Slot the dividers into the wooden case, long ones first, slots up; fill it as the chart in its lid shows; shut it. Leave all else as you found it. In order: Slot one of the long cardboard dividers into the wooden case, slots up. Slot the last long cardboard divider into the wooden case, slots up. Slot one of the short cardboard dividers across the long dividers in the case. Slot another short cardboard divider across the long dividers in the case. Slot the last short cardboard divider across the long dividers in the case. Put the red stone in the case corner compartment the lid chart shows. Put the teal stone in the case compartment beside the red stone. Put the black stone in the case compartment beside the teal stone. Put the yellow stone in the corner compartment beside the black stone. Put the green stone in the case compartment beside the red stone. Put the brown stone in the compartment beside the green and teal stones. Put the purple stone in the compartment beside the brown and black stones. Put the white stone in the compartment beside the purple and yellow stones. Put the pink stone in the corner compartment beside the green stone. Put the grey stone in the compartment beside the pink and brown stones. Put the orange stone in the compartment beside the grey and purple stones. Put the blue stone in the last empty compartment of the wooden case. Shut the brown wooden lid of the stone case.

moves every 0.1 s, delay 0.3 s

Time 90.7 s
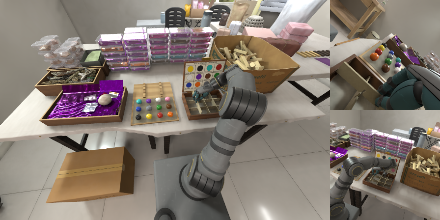C551 R547614361483598498402483494000t512535604i520543606m505545605e550553298

hold
R500500501500501500500
R500501500
R500505500
R500508500500501499500
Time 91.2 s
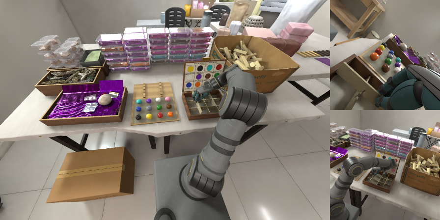C551 R547614361483598498402483495000t512535604i520543605m505545605e550553298

R500508500
hold
R500502500500500500500
hold
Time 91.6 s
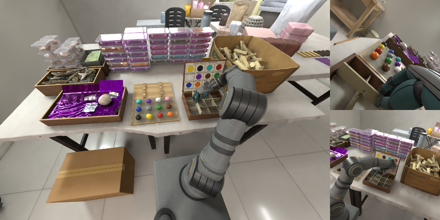C551 R547615361483598498402483496000t512535604i520543605m505545605e550553298

hold
hold
R500500500499499500500
R500500501498499500500
hold
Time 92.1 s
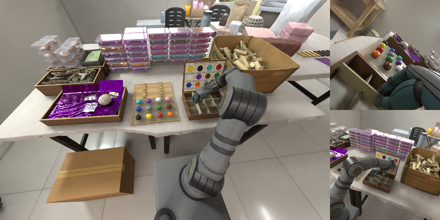C551 R547617361483599498402483496000t512535604i520543605m505545605e550553298

R500501501
R500503500
R500505500
R500507500
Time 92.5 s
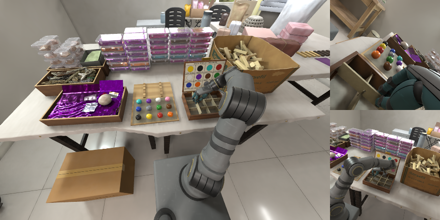C551 R547617361483599497402483495000t512535604i520543605m505545605e550553299

R500507500
R500508500
R500508500
R500508500
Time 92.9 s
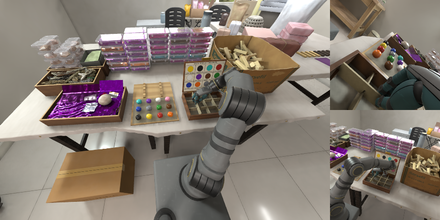C551 R547618361483599497402483495000t512535604i520543605m505544605e550553299

R500508500
R500507500
R500506500
hold
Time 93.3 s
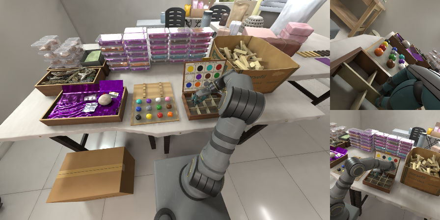C551 R547620361483599497402483495000t512535604i520543605m505544605e550554300

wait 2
R500500501t503520491i497487494m499490494
Rt500499500i500499500m500499500
R500500501i502501500m500501500
Rt501499500i503501500m500502500
